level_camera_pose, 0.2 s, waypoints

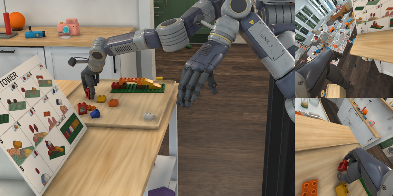R -255 593 1628, 0 100 0, -48 0 88, 27, tips 15 17 124, 15 76 125, 6 44 74, -10 41 66, -22 39 60. L 114 386 1020, 0 100 0, 78 0 62, 96, tips 15 12 123, 21 -106 124, 4 -106 125, -13 -107 122, -28 -104 102. Base. Camera 617, -1 36 93, 100 4 0
R436648657500600500452500588027t500500500i500500500m500500500r500500500l500500500 L529596505500600500578500562096t500500500i500500500m500500500r500500500l500500500 B500500500

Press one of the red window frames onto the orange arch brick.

R436648657500600500452500588020t500505500i500496500
